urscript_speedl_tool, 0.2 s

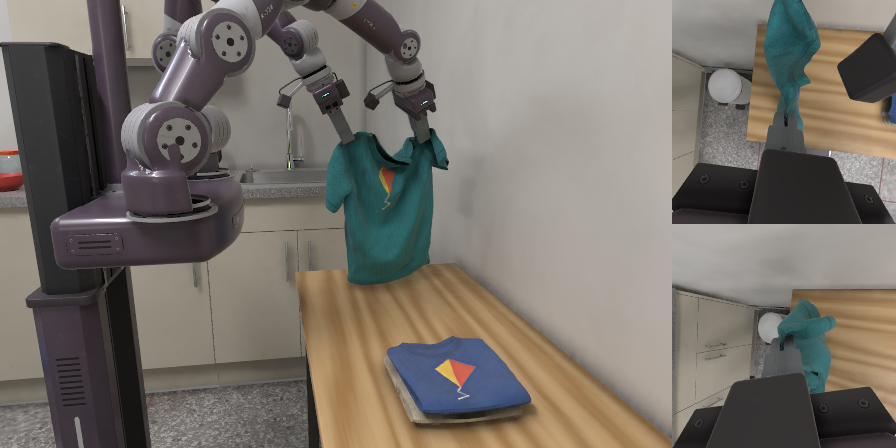R 194 56 1091, 31 81 50, 40 37 -84, 3. L 23 56 1064, 43 88 17, 7 15 -99, 2. Base. Camera 421, 0 23 97, 100 1 0

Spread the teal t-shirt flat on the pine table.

speedl(in_tool([0.000, 0.000, 0.000, 0.00, 0.00, 0.00]), a=5) # right
rq_move(255) # right
speedl(in_tool([0.000, 0.000, 0.000, 0.00, 0.00, 0.00]), a=5) # left
rq_move(255) # left
set_base([0.000, 0.000, 0.00])
